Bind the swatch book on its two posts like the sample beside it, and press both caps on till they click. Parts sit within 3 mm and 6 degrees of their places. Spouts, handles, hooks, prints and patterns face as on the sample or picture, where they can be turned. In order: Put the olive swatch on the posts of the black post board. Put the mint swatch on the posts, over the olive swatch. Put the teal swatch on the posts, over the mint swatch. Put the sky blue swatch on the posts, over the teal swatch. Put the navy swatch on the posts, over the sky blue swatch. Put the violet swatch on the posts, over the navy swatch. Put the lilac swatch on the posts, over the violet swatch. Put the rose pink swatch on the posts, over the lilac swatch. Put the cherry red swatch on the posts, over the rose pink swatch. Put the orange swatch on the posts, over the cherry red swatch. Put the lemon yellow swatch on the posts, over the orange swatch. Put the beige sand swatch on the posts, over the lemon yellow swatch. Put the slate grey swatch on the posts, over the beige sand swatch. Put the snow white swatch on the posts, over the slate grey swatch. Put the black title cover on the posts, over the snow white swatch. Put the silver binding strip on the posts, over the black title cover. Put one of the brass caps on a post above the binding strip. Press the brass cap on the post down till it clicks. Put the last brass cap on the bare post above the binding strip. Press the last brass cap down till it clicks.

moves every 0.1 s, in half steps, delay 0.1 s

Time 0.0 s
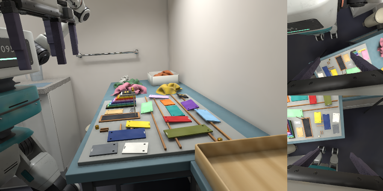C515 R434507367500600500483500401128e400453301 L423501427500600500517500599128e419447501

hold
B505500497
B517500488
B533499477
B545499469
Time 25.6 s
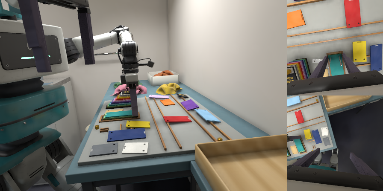C515 R459507346500600500467500405128e415453286 L486567430501600501508500400068e471480501

hold
L500500500
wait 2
L500472500
L500438500500500500460
L500410500500500500460
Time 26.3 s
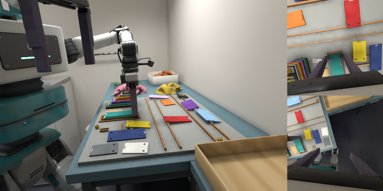C515 R459507346500600500467500405128e415453286 L486564430501600501508500400068e471479501

L503392499500498500460
L514386497500492500500e486458496
L530398493502480501460e496456483
L565452487501458503470e516470467
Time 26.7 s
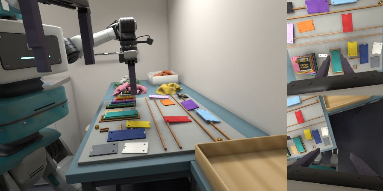C515 R459507346500600500467500405128e415454286 L487542429502600500511500401030e467472502

L598508479499440502500
L614538477500432500500
L614546477500430500500
L614546477498428499500
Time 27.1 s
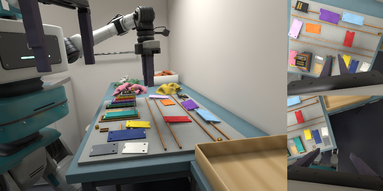C515 R459507346500600500467500405128e415453286 L506539425500600500550500413012e473469493

L614548477499428497500
L614550477501430498500e539512420
L612548476499432497500e537520415
L605544479500434496500
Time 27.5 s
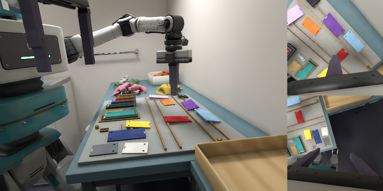C515 R459507346500600500467500405128e415453286 L531548420499600500587501451000e483471477

L599544482501438498500
L585538485501448498500
L567530488499460497500
L540518492500476496500
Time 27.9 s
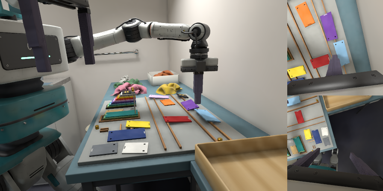C515 R459507346500600500467500405128e415453286 L552557416499600500600501495000e490481456

L517510496
L504504500501498498500
L502502501
hold
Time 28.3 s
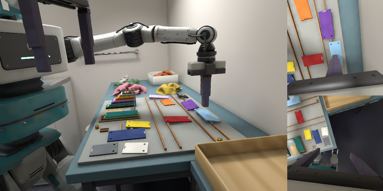C515 R459507346500600500467500405128e415453286 L557559415500600500600500506000e490485449

hold
L500524500
L500546500
L500542500
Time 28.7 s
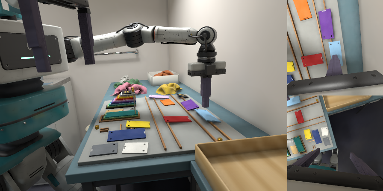C515 R459507346500600500467500405128e415453286 L557561415500600500600500506000e491486449

L498524499
L494512498
L488508500
L484506499
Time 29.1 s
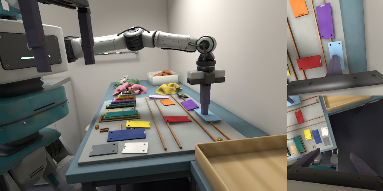C515 R459507346500600500467500405128e415453286 L557567415500600500600500506000e491489450

L484502499500500500540
L490484501500500500540
L497464508500500500540
L503460533500500500540
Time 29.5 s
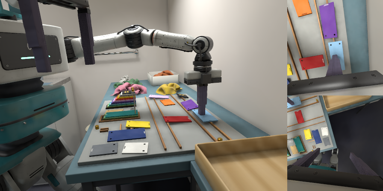C515 R459508346500600500467500405128e415454286 L554567415500600500600500506000e491486454

L505472560500500500540
L505486563500500500540
L505496548500500500530
L503500525
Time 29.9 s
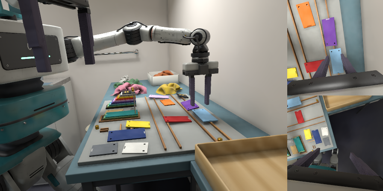C515 R459507346500600500467500405128e415453286 L554560425501600500600499506057e489482462

hold
hold
hold
hold
L500524500
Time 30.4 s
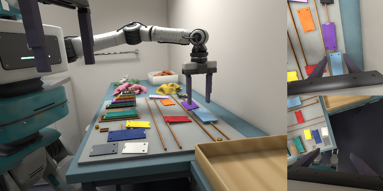C515 R459507346500600500467500405128e414453286 L555560428501600500600499506068e489482464

L501544498499500502500
L503540499
L501524498
L500512500
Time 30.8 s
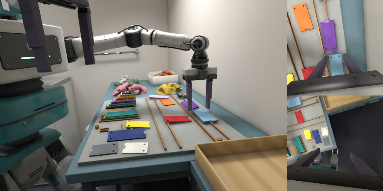C515 R459507346500600500467500405128e415453286 L555567428500600500600500506068e490486463

L500506500
hold
hold
L500500500500500500479
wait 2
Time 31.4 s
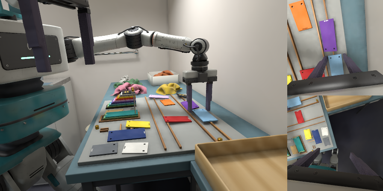C515 R459507346500600500467500405128e415453286 L555569428500600500600500506068e490487463

L500502500
hold
hold
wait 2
L494478501500504500500
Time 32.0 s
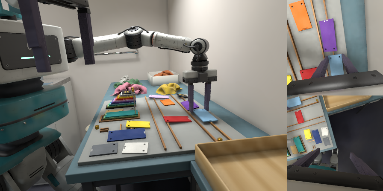C515 R459507346500600500467500405128e415453286 L555569428500600500600500506055e490487463

L486452500500508500500
L460436500500524500500
L431436501502542501500
L409450502502556501500e467452571
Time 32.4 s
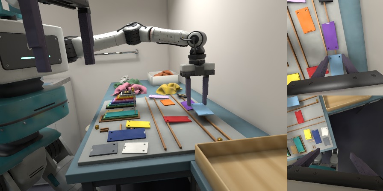C515 R459507346500600500467500405128e415453286 L552562428500600500600500501055e488481468

L397466501499564502500e463464574
L392474503499566502500
L390474502501566503500
L390472502501566503500
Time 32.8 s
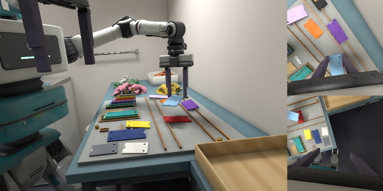C515 R459507346500600500467500405128e415453286 L529551428502600500588499452055e479473485

L390474502501566503500
L390474502501568503500
L390474502501568503500e469496537
L393476501501566503500e473494528
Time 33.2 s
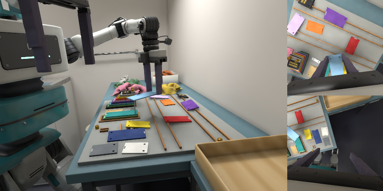C515 R459507346500600500467500405128e415453286 L505545429502600500553499415055e472472497

L400484501501560503500
L431508501500542504500
L464530501500522504500
L487524499501510503500
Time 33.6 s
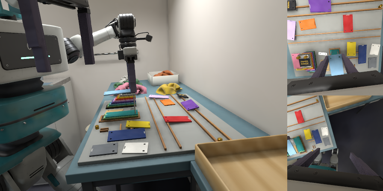C515 R459507346500600500467500405128e415453286 L484543429501600500513500401055e467472502

L497508498
L498500499
hold
hold
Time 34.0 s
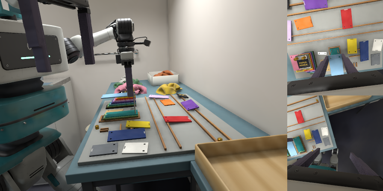C515 R459507346500600500467500405128e415453286 L483546429500600500509500400055e467473502

hold
L512504503501498498500
L523508505
L517508503499498497500
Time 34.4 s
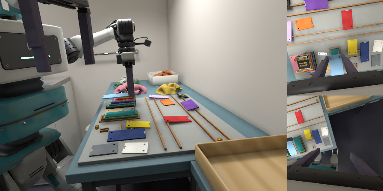C515 R459507346500600500467500405128e415453286 L484546429501600500509500400055e467473502

L504510500
L499514502
L500522500
L500540500
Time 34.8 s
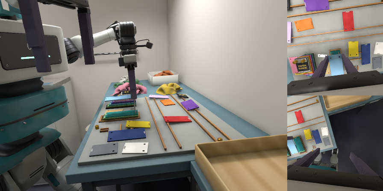C515 R459507346500600500467500405128e415453286 L486549430502600500510500401055e468475503

L500558500
L500566500e510516495
L500562500e511510490
L500538500e507508493
